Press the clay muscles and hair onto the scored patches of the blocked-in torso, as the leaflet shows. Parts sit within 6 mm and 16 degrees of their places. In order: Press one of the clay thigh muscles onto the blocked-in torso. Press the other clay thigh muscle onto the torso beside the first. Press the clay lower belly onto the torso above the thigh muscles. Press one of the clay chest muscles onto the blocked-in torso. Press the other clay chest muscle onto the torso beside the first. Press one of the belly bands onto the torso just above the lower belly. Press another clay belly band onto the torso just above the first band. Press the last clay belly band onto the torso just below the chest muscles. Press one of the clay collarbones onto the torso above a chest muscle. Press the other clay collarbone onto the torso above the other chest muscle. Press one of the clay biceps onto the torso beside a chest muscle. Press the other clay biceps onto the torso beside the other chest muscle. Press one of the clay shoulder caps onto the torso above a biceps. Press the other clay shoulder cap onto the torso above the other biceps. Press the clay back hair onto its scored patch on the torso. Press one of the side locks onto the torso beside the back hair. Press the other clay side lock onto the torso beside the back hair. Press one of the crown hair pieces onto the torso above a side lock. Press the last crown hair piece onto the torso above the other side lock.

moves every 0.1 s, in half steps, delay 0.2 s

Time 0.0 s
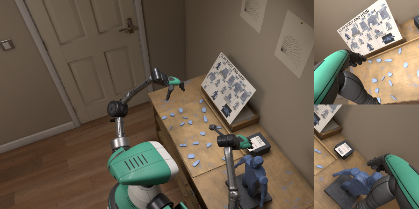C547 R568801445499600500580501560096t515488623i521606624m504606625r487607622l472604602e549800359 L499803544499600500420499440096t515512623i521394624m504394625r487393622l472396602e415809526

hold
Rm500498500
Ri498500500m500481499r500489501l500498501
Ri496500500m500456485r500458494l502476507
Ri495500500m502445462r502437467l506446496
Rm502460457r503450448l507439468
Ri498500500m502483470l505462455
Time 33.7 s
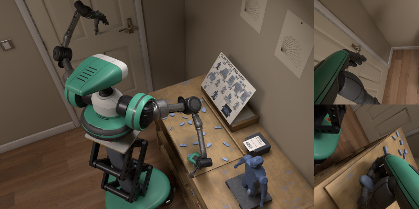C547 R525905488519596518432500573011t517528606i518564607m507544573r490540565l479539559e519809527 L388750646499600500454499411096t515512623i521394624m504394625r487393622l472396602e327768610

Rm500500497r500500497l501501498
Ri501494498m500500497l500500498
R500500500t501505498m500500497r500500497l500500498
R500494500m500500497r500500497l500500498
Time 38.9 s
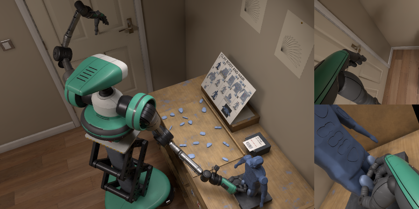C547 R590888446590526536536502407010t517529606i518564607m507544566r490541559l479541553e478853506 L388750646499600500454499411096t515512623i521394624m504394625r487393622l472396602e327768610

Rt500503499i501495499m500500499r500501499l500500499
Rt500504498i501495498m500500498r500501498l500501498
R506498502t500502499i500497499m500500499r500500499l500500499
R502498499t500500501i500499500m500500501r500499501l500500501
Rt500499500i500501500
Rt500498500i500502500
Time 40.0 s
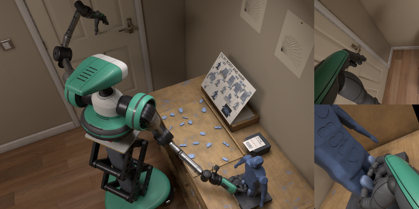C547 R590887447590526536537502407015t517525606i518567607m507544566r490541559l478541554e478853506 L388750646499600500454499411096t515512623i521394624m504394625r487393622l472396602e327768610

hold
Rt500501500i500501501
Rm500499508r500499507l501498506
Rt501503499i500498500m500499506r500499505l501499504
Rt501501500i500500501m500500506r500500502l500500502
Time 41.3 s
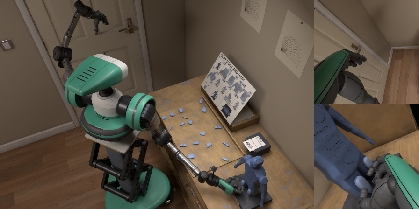C547 R585887445590526536536502407018t517524606i517570608m507544574r490540566l479540560e475854506 L388750646499600500454499411096t515512623i521394624m504394625r487393622l472396602e327768610

R463500505508534500500e527468592
R471500514510544501500
R473498519513554500500
R475496522513560498500
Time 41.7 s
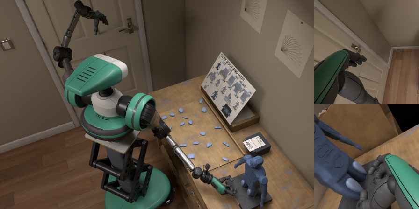C547 R576887444595525519518506402023t516520606i516574608m507544574r490540566l479540560e474851518 L388750646499600500454499411096t515512623i521394624m504394625r487393622l472396602e327768610

R479496523516558496500e444502521
R479500527516554496500e450508506
R478496531515556492500e491488524
R480490538516562490500e533462550
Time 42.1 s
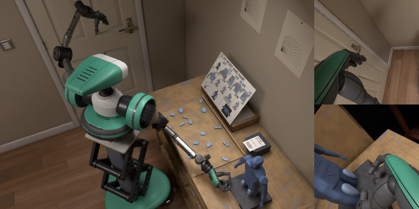C547 R571886446596524483479515403023t516520606i516574608m507544574r490540566l479540560e471847530 L388750646499600500454499411096t515512623i521394624m504394625r487393622l472396602e327768610

R481490542517564486500e559444560
R482490545519564487500e573432555
R482488547521562485500e579422549
R481486551524562484500e583412544
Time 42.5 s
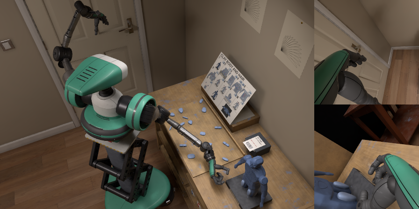C547 R566885453582521447443528423023t516520606i516574608m507544574r490540566l479540560e474840539 L388750646499600500454499411096t515512623i521394624m504394625r487393622l472396602e327768610

R478488558528560483500e579404536
R478486566530558484500e565410528
R476486574536556484500
R473488582542552486500
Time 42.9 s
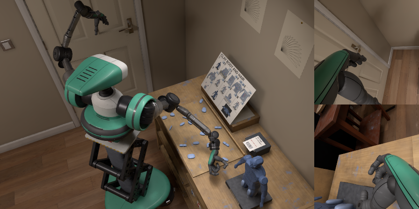C547 R560883463557525422422547458023t516520606i516574608m507544574r490540566l479540560e490824548 L388750646499600500454499411096t515512623i521394624m504394625r487393622l472396602e327768610

R474492592547546489500
R474496599552542495500
R476504606556536500500
R482510607561530504500
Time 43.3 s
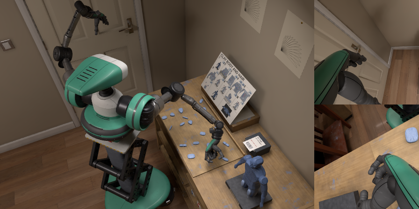C547 R554881480531546417419559502023t516520606i516574608m507544574r490540566l479540560e497806553 L388750646499600500454499411096t515512623i521394624m504394625r487393622l472396602e327768610

R489518607562526510500
R494524603562526517500
R499532594561526520500
R504536583556528521500e555512443
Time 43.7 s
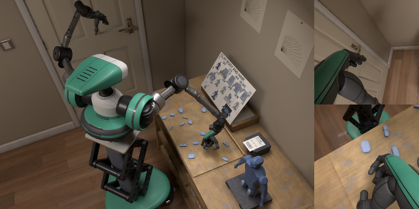C547 R549885503513577438421546541023t516520606i516574608m507544574r490540566l479540560e504790552 L388750646499600500454499411096t515512623i521394624m504394625r487393622l472396602e327768610

R508536563548532521500e543542446
R508534544538532520500e531558451
R506534527531528516500e524558455
R505532518524522511500e516550461
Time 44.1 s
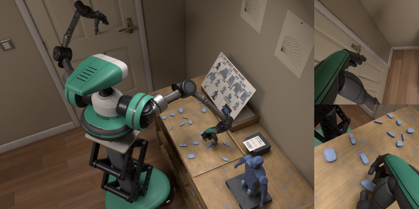C547 R548893519490594469428515568023t516520606i516574608m507544574r490540566l479540560e514791542 L388750646499600500454499411096t515512623i521394624m504394625r487393622l472396602e327768610

R503522509513514506500
R503508503
hold
hold
